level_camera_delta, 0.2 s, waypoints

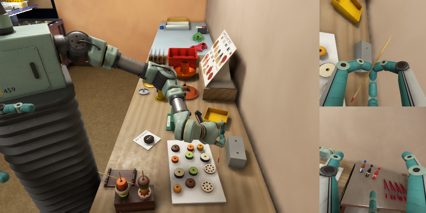R -302 259 276, 98 7 -18, -19 14 -97, 142, tips 0 -82 147, 71 41 147, -71 41 147. L 257 598 641, 74 51 44, 41 -86 30, 1, tips 0 8 131, 9 -5 132, -6 -3 132. Base. Camera 764, -1 57 82, 100 2 0

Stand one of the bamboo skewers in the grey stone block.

R500500500500500500500 L529484498521515493499t500496498i490506493m508502495 B500500500
